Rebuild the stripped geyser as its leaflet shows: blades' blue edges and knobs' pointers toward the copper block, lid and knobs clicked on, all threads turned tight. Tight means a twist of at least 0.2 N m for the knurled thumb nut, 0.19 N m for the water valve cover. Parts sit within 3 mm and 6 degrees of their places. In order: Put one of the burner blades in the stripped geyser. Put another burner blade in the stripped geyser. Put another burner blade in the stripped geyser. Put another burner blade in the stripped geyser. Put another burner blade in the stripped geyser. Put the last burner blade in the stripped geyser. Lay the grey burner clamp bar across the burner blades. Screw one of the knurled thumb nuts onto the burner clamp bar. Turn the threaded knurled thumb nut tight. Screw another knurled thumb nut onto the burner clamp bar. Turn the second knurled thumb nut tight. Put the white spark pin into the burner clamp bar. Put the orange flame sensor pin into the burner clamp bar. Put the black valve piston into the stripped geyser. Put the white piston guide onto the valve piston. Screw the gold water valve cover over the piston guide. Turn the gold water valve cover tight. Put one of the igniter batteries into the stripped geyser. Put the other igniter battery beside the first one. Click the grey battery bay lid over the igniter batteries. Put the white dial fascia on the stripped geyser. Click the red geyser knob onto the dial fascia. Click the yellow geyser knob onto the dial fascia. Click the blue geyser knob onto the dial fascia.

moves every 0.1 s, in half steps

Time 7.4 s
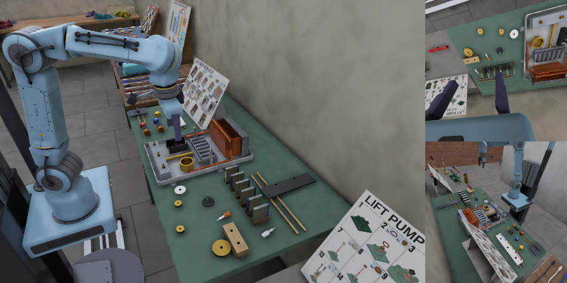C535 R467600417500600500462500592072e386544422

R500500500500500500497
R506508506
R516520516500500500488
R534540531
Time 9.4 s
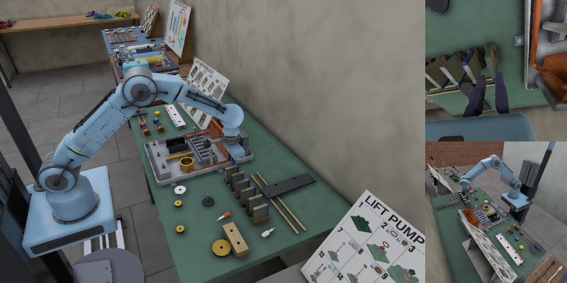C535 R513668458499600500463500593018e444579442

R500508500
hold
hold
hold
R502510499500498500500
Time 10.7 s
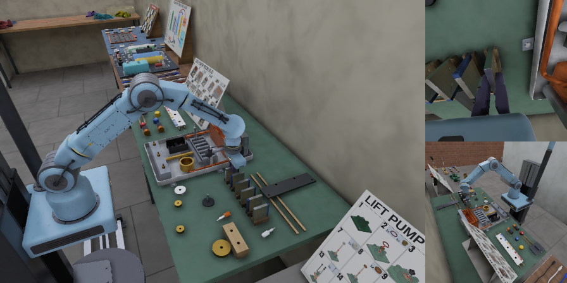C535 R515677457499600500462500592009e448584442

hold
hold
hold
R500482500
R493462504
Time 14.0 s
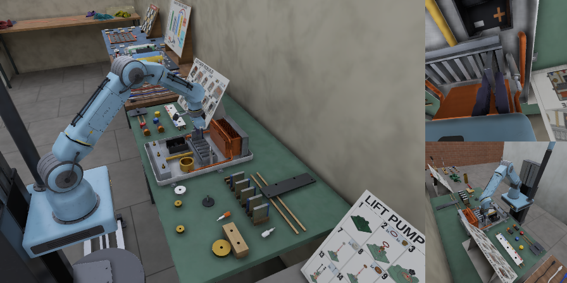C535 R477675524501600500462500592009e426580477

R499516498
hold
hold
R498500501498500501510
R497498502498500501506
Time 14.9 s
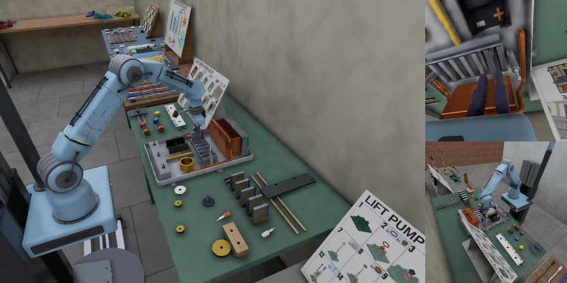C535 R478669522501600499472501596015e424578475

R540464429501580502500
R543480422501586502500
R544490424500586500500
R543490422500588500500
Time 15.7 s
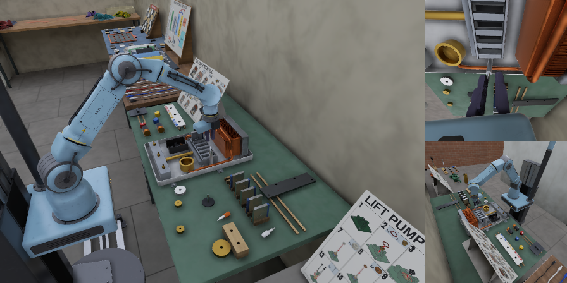C535 R496662488500600499585500552015e427574468

R543500422500586500503
R543500422500586500500
R543504422500586500500
R544506424497588499500
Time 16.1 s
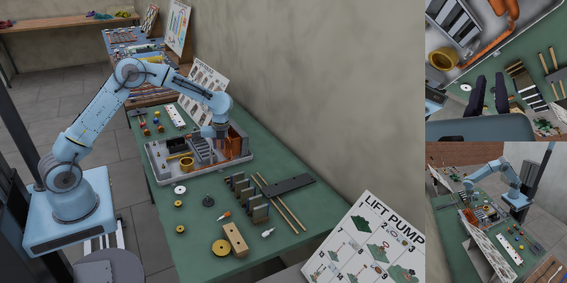C535 R505662471500600500599500488018e432578466

R542508423498586501500
R543508422500586500500
R543510422499586498500
R540510429499580498500
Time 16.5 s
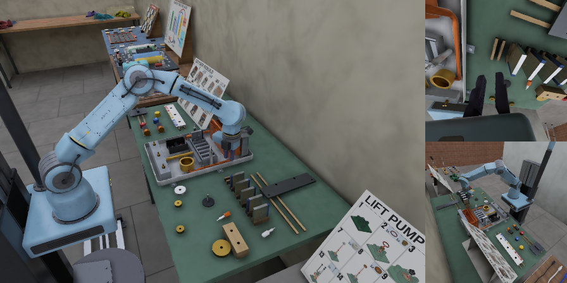C535 R515664454499600499571500429018e439585465

R533510440500566500500
R524508454500550500500
R514512476499530498500
R505518488499512498500
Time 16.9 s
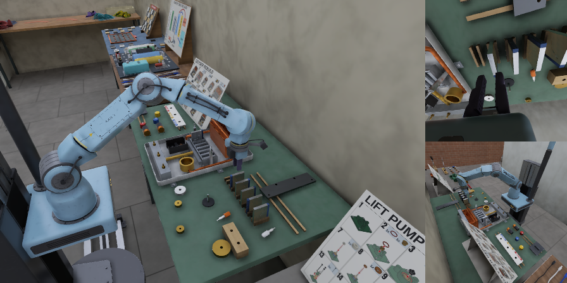C535 R520666444499600499538499408018e445591463

R501514497500502500500
R500508500
hold
hold
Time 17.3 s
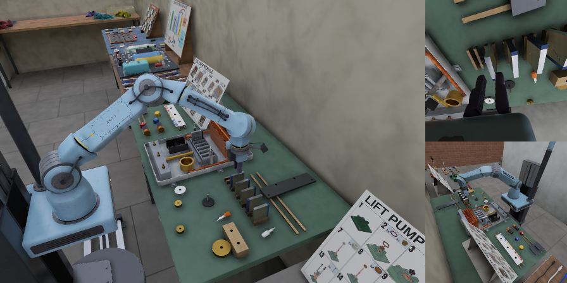C535 R520668444499600499537499407018e446592463

hold
R500508500
R500520500
R498530501502498499500
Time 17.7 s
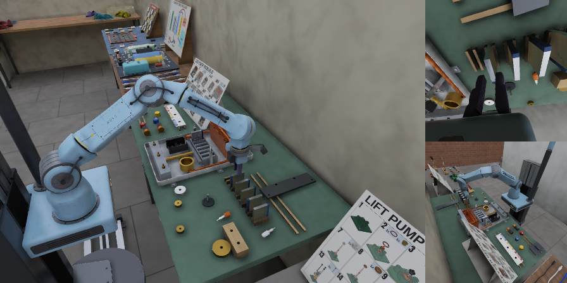C535 R520670444499600499537499407018e446592463

R498536501
R498530501
R498524501500500500482
R497512502
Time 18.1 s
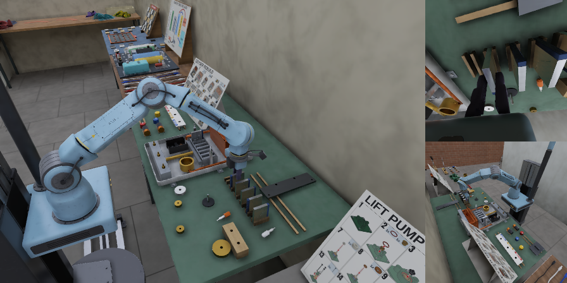C535 R520677444499600500538500407012e447595464

R498504504
hold
R501500502
hold
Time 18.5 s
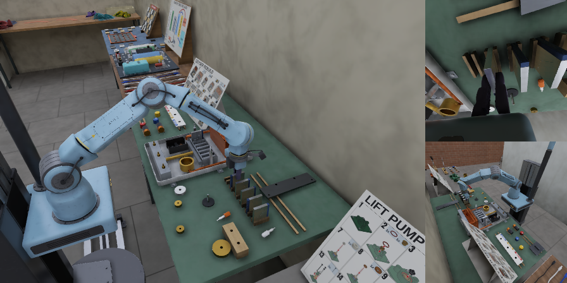C535 R520677445499600500538500408009e447595464

hold
R500478500
R496456505500494500500
R484442528500464500500
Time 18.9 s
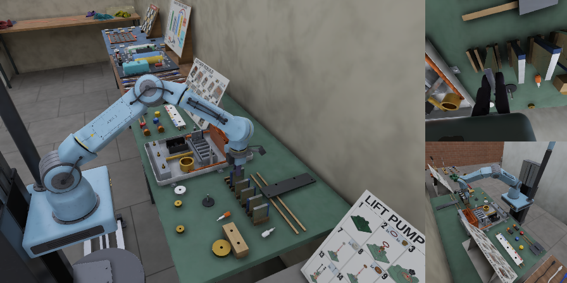C535 R519671446499600500543500410009e446592464

R471440554500434500500
R461442568500418500500
R460446571500414500500
R461448573501410502500
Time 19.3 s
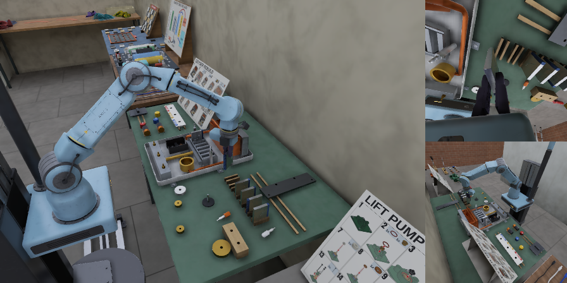C535 R511659461500600500588500452009e436581465

R460450571501410502500
R460456571500412500500
R458464572500412500500
R458474572500410500500
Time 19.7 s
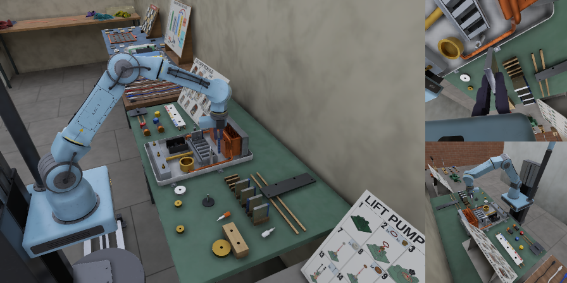C535 R503651474500600500600500510009e427572464

R461484568500412500500
R460492571500412500500
R460500571500412500500
R460510571500412500500
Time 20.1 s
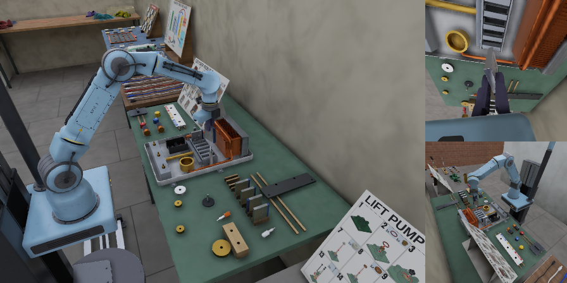C535 R493649492500600500566500575009e423569464

R459516569500412500500
R460522571500412500500
R460526571500412500500
R461528568500414500500
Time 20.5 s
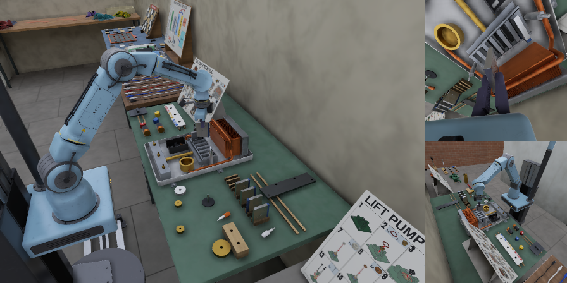C535 R485654507500600499504501600009e422570467

R463530565500420500500
R470538552500438500500
R481546531500460500500
R492538514502480499500
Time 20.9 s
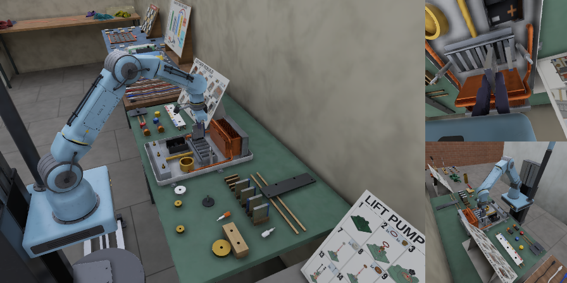C535 R480662516500600499465501594009e424574471

R498528504
R500516500500500500500
hold
R500500500500500500500
hold
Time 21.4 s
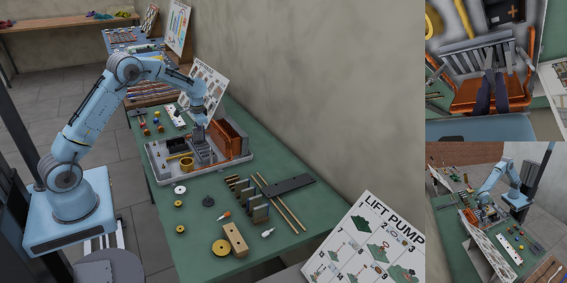C535 R479666517500600500462500593009e425575472

hold
R499512503
R498524504500498500500
R499532503
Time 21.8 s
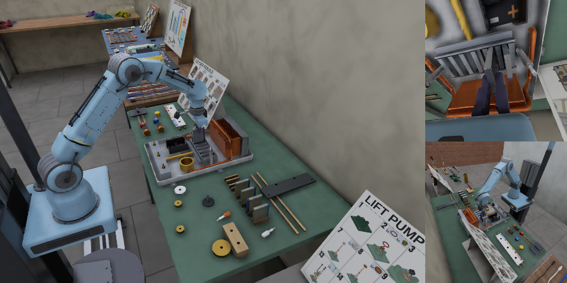C535 R479669518500600499461500592009e425576473

R500534500
R497536499
R497530499
R497518499
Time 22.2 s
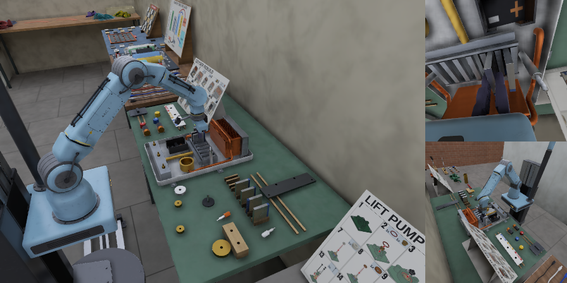C535 R479676518501600500462500592009e427579474

hold
hold
R497500499499500503510
R497496502499500503506
R498478501
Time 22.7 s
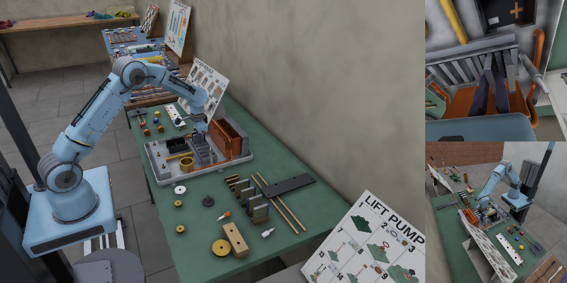C535 R479676518500600500462500592015e428580475

R505458493
R523448459
R543450425
R559462397
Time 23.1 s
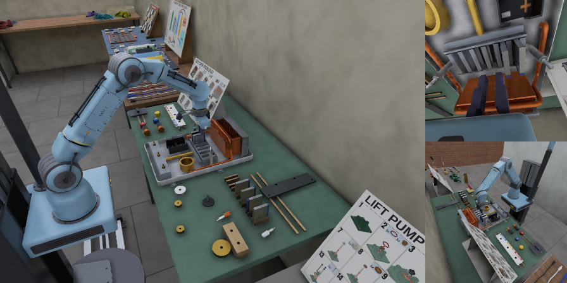C535 R484666509500600499462500592015e427575468

R564476385
R567486383
R567490383500502500503
R566496382
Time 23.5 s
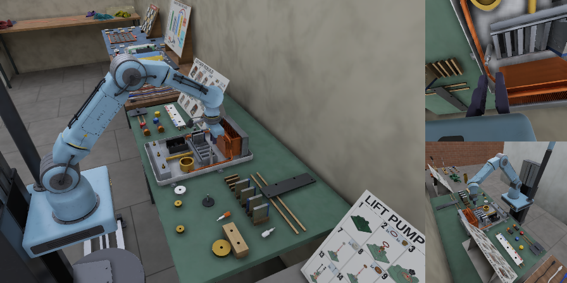C535 R498662484499600500462500593015e433573454

R566500382
R566506382
R564510383
R561512389
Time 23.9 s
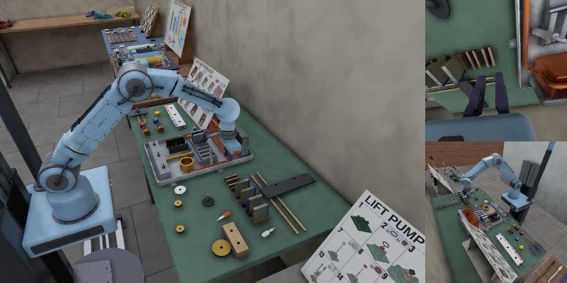C535 R512663458499600500462500593018e441576442

R557512398
R546512419
R533510440
R518514467
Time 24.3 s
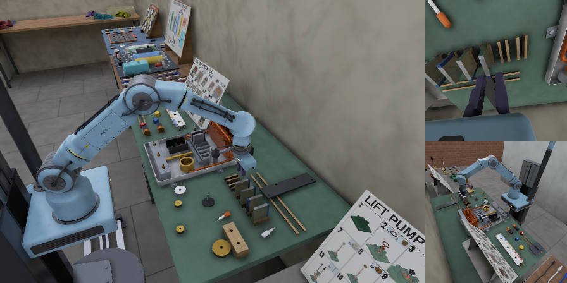C535 R522666440499600500462500593018e448582433

R508518486
R503514498
R501508502500502500500
hold
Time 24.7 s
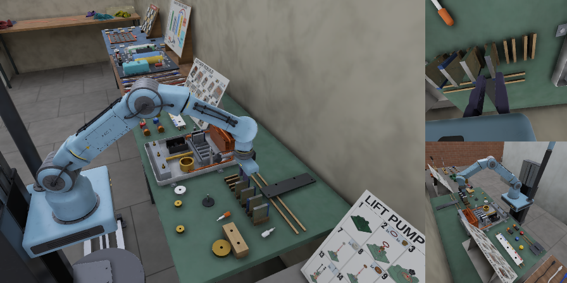C535 R523668438499600500462500593018e450584432

hold
hold
R497518499
R497534499
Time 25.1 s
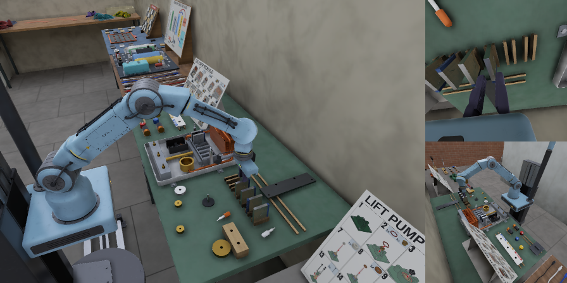C535 R523670438499600500463500593018e450584432

R501542497500498500500
R500536496500498500482
R500522496500500500500
R502506496
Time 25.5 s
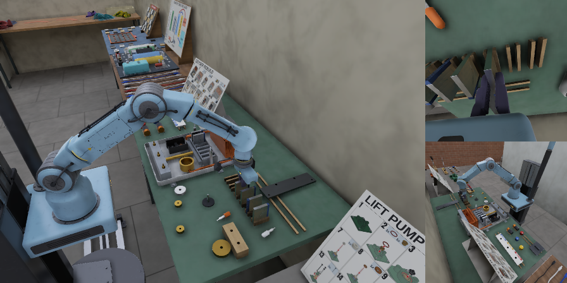C535 R523677437499600500462500593010e452587432

hold
hold
hold
hold
hold
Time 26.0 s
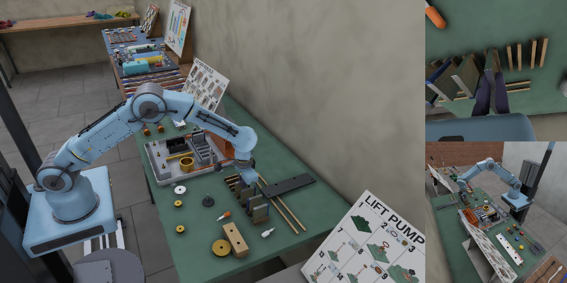C535 R523677437499600500462500593009e452587431

R500478500
R491456505
R453452527
R411464553
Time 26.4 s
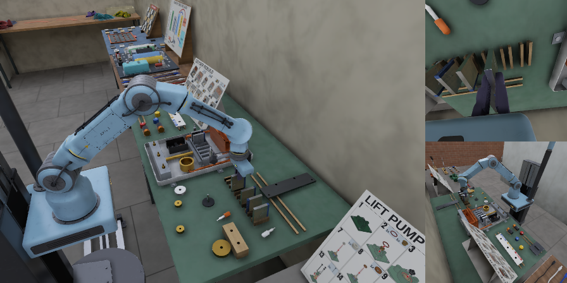C535 R516670441499600500463500593009e448581432

R387470564
R384474566
R386478574
R392480585
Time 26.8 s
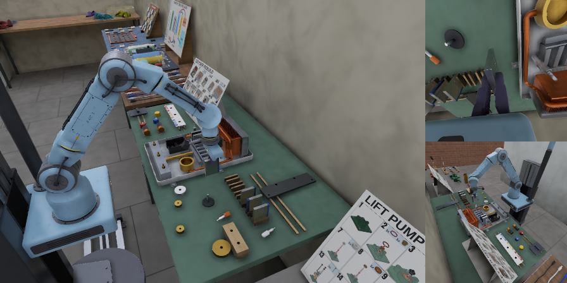C535 R494665454500600500463500593009e431566439

R412486601498498501500
R433488617
R461494630
R485500635
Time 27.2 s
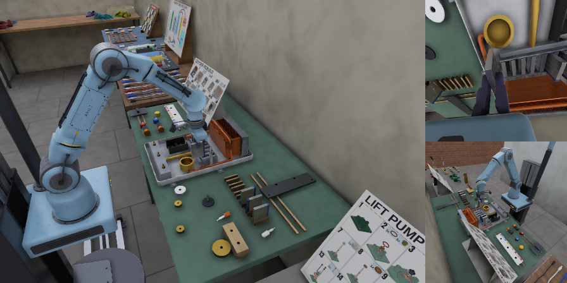C535 R479662483500600499462501592009e422562450

R500504633
R508504622502498499500
R508502599
R506504575
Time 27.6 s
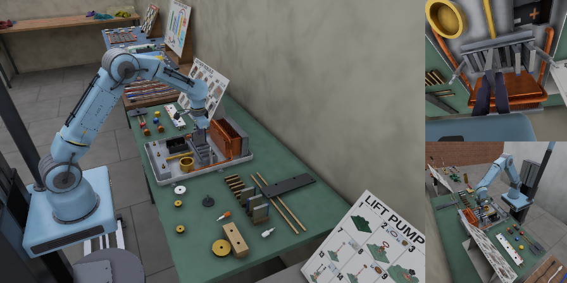C535 R481663507500600499461501592009e424570464

R503512542
R503518517
R502514503
hold
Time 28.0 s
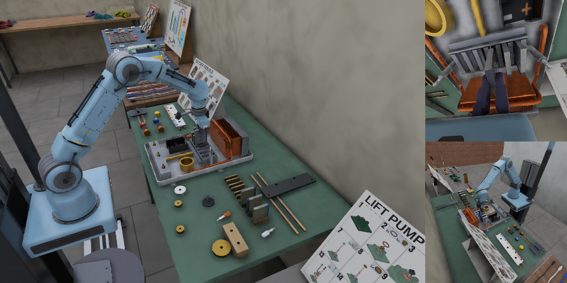C535 R481666511500600500461500592009e426574468

R500502500
hold
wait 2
R500508500500502500500
R502516499
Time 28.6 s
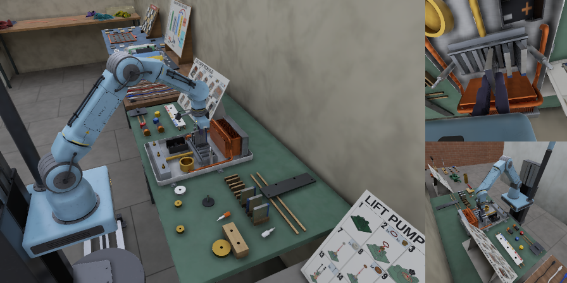C535 R481667511500600499462500592009e426574468

R502524499
R500528500
R500530500
R500528500
